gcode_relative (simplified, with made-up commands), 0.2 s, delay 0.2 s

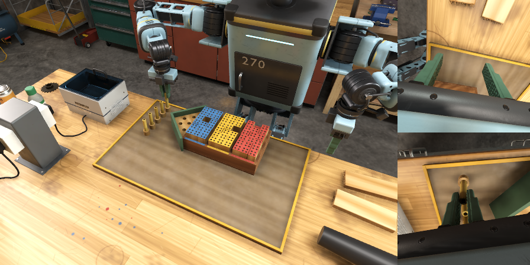R 265 -373 105, 0 1 -100, -15 99 1, 13. L 336 296 185, 0 -1 -100, 100 0 0, 70. Base. Camera 1028 187 800, -63 -33 -71, -45 89 -2

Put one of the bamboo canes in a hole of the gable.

T1 G91 G1 X3.7 Y13.8 Z28.7 A-0.2 B0.1 C0.0 S0.0
